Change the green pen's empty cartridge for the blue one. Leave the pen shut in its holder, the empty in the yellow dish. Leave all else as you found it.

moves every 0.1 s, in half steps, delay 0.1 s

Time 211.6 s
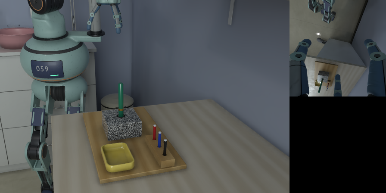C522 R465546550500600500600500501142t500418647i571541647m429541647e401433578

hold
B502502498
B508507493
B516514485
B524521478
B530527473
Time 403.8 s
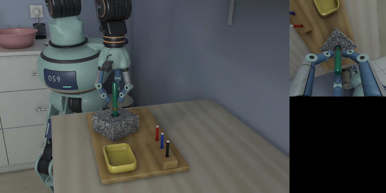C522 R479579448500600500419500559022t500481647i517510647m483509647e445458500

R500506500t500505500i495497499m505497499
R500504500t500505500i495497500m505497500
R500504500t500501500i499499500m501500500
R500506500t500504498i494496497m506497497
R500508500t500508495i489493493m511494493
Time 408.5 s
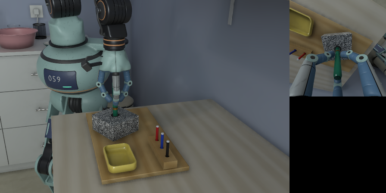C522 R480581447500600500491500600021t500481646i516509646m485509646e446459500

R500498500500612500500i502501501m498501501
R500498500500614500500
R500498500502612501500
R500498500502614501500
R500500500500614500500
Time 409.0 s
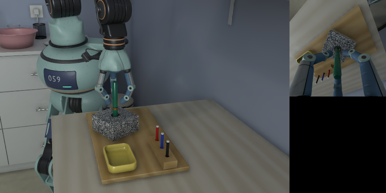C522 R479580448500600500582500557030t500477646i520512647m480511647e446458500

R500498500500614500500
R500498500500614500500
R500498500500614500500
R500500500500614500500
R500500500500614500500
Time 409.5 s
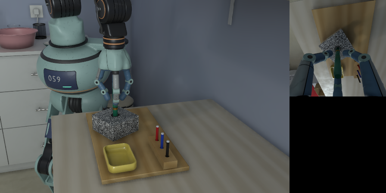C522 R479580448500600500589500455030t500477646i520512647m480511647e445458500

R500498500500614500500
R500498500500614500500
R500498500500614500500
R500500500500612500500
R500500500500612500500
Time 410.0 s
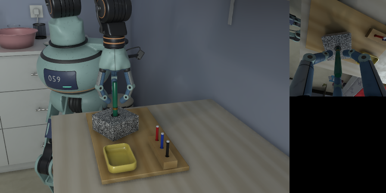C522 R479579448500600500502500400030t500477646i520512647m480511647e445458500

R500498500500614500500
R500498500500614500500
R500498500500612500500
R500498500500614500500
R500498500500614500500
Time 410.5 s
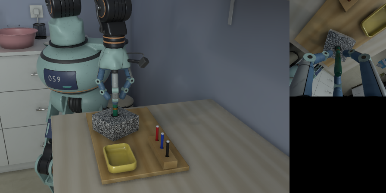C522 R479579447500600500414500450030t500477646i520512647m480511647e445458500

R500500500500612500500
R500500500500614500500
R500498500500606500500
R500498500500566500500
R499500502500524500500
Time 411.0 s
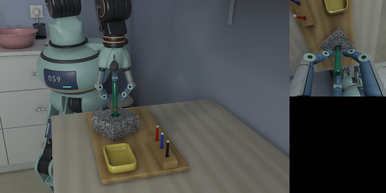C522 R479578447500600500414500550030t500477646i520512647m480511647e445457500

hold
R500500500
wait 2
R500502500t500504501i495497500m505497500
R500504500
R500506500t500505500i495497500m505497500
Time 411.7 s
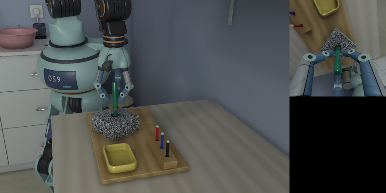C522 R479579448500600500419500559028t500478646i519511647m481511647e445457501

R500506500t500506500i495497500m505497500
R500504500t500506500i495497500m505497500
R500504500t500505500i495497500m505497500
R500506500m505497500
R500506500t500504498i495497497m504497497
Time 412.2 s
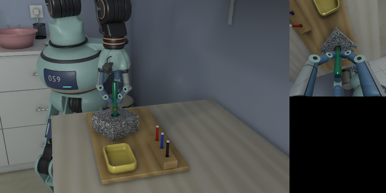C522 R479580448500600500419500559012t500486647i512507648m488507647e445458500

R500508500t500508496i490494494m509495494
R500508500500492500500t500511494i485491491m514492491
R500506500500450500500t500511494
R500506500502406501500
R500504500501386503500t500510495
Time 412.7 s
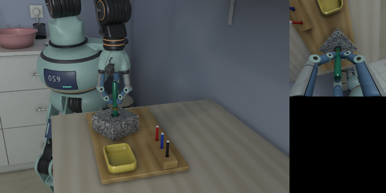C522 R479581447500600500411501546009t500487646i511507647m489506646e446458500

R500504500500382500500
R499504502500380500500
R500504500500378500500
R500504500500378500500
R500506500500380500500
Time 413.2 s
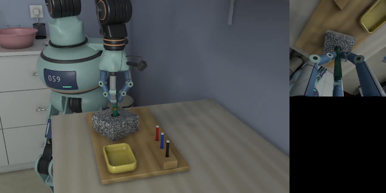C522 R479580447500600500419500442009t500487646i511507647m489506646e446459500

R500504500502382501500
R499504502502380501500
R500506500502380501500
R500504500500380500500
R500504500500380500500
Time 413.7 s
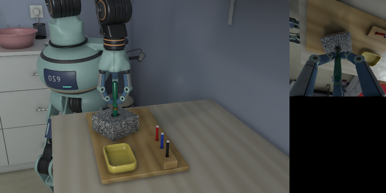C522 R479580447500600500517500402009t500487646i511507647m489506646e446459500

R500506500502378501500
R500506500502380501500
R499504502500380500500
R499504502500382500500i487491492m514493492
R500506500502378501500
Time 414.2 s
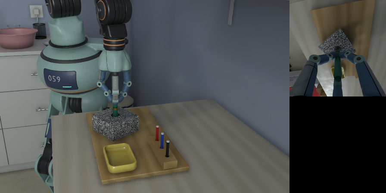C522 R479580447500600500596500472009t500487646i511507647m489506646e446458500

R500506500502380501500
R500504500500380500500
R500504500500382500500
R500506500500380500500
R500506500500380500500
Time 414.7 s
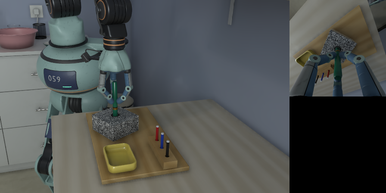C522 R479580447500600500567500574009t500487646i511507647m489506646e446459500

R499504502500390500500
R499502502500430500500
R500500500500474500500t500507497i490493494m511495494
Rt500503499i496498498m504498498
R500500500500498500500t500499500i501501500m499500500
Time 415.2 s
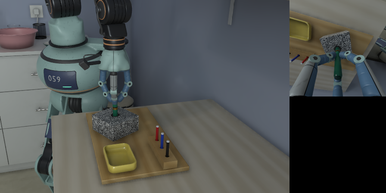C522 R479580448500600500497500600009t500487646i511506647m489506646e446458500

Rt500497500i502502500m497501500
Rt500495500i504502500m496502500
Rt500492500i507504500m493504500
Rt500495500i505503500m495503500
hold
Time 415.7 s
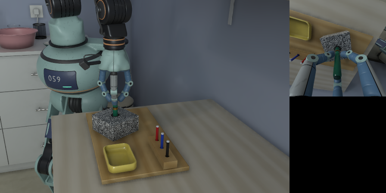C522 R479580448500600500496500600021t500481647i516509647m484509646e446458500

Ri501500500m499501500
hold
hold
R500500500500550500500
R500498500500598500500
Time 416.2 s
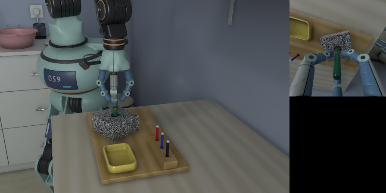C522 R479580448500600500496500600027t500478647i519511647m481511647e446458500

R500496500500616500500
R500496500500618500500
R500498500500616500500
R500498500500618500500
R500498500500618500500
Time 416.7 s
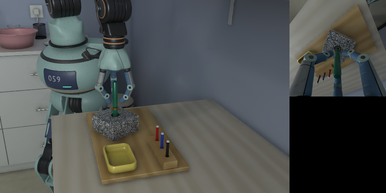C522 R479579448500600500584500555027t500478647i519511647m481511647e445458500

R500498500500616500500
R500498500500616500500
R500498500500616500500
R500498500500618500500
R500496500500618500500
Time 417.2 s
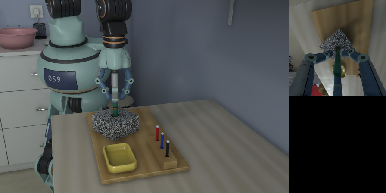C522 R479579448500600500586500449027t500478647i519511647m481511647e445458500

R500496500500618500500
R500498500500616500500
R500498500500616500500
R500498500500618500500
R500496500500618500500
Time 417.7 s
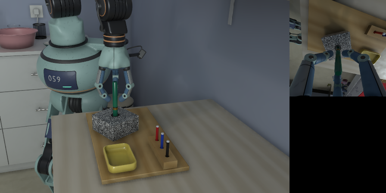C522 R479578448500600500493500400027t500478647i519511647m481511647e445457501

R500496500500616500500
R500498500500618500500
R500498500500618500500
R500496500498618499500
R500498500497610501500t500505500i495497500m504498500
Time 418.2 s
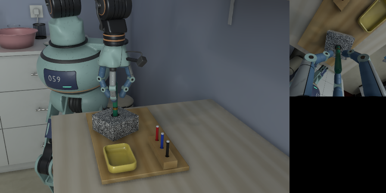C522 R479577448500600501408500462027t500478647i519511647m481511647e445457501

R500500500500568500500
R500504500t500505500i495497500m504498500
R500506500500504500500t500505500i495497500m504497500
R500506500t500505500i495497500m504497500
R500504500t500505500i495497500m504497500
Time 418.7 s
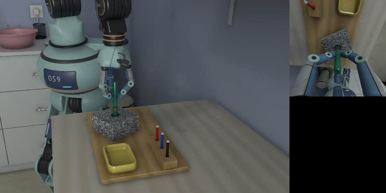C522 R479578447500600500401500514015t500485647i513507647m486508647e445457501

R500506500t500502499i496498498m503499499
Rt500506496i491495494m508496495
R500508500t500509494i487492491m513493492
R500510500t500511495i486492492m514492492
Rt500510495
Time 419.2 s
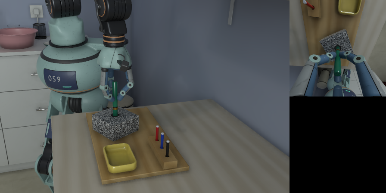C522 R479578447500600500401500514010t500487646i511506646m488507646e445458500

R499508502m512493493
hold
hold
R500508500502452501500
R500508500502402501500
R500508500500384500500
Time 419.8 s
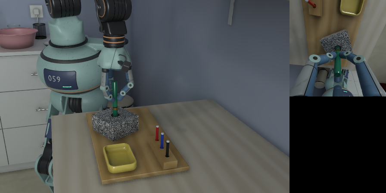C522 R479579447500600500400500500009t500488646i510506646m488506646e445458500

R499508502500382500500
R499508502500384500500
R500508500502384501500
R500508500502382501500
R499508502500382500500
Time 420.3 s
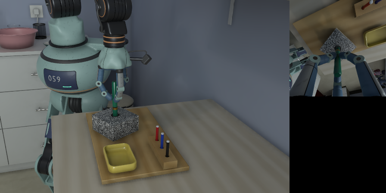C522 R480579447500600500453500412009t500488646i510507646m488506646e445458500

R499508502500382500500
R500508500502382501500
R500508500502382501500
R498508499500384500500i488491492m514494493
R498508499500384500500
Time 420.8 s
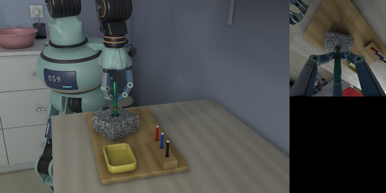C522 R480579447500600500557500418009t500488646i510507646m488506646e445458500

R500508500502382501500
R500508500502384501500
R500508500500382500500
R499506502500382500500
R499506502500382500500
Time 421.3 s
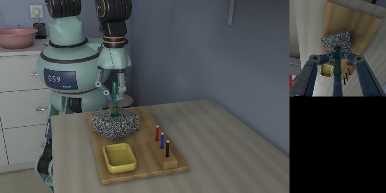C522 R479579447500600500599500512009t500488646i510506646m488506646e445458500

R500508500500382500500
R500508500500382500500
R500506500502384501500
R500506500502392501500
R500508500500430500500
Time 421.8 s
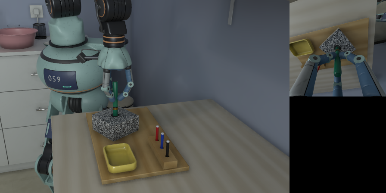C522 R479579447500600500536500593009t500487646i510506646m488506646e445458500

R499508502500474500500
hold
hold
Ri489491493m514494493
R500506500
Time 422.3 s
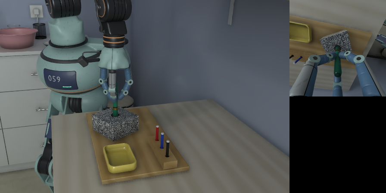C522 R479579447500600500505500600009t500487646i510506646m488506646e445458500

R500504500
R500500500
R500496500
R500494500
hold
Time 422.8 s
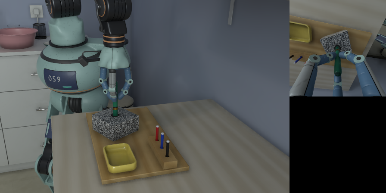C522 R479578447500600500505500600009t500487646i511506646m488507646e445458501

hold
hold
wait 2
R500488500
R500474500
R500456500i487492493m513493493
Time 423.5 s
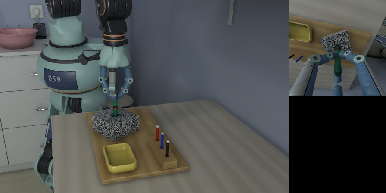C522 R479577447500600500505500600009t500487646i511505646m489507646e445457501

R500444500
R499438502
R495438509
R479458533500498500500
R461486558
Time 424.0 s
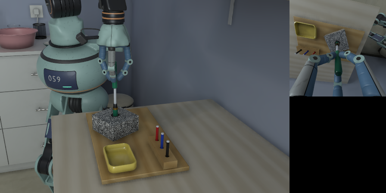C522 R479562448500600500505500600009t500487646i511506647m489507646e441450508

R453518568500498500500
R454544566502496501500
R461562558502496501500
R466576549i486492492m512492493
R476586534500498500500
